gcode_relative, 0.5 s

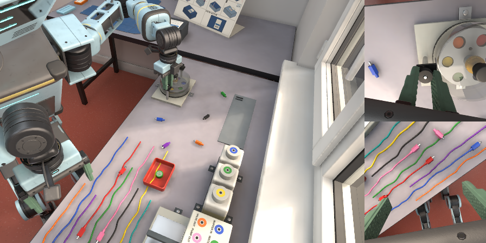R 499 9 199, 0 0 -100, 0 -100 0, 110. L 248 526 90, 0 0 -100, -15 99 0, 20. Base. Camera 858 3 732, -48 49 -73, 67 74 6

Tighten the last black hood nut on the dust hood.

T2 G91 G1 X-0.1 Y0.4 Z-0.1 A-0.1 B0.0 C30.7 S32.0
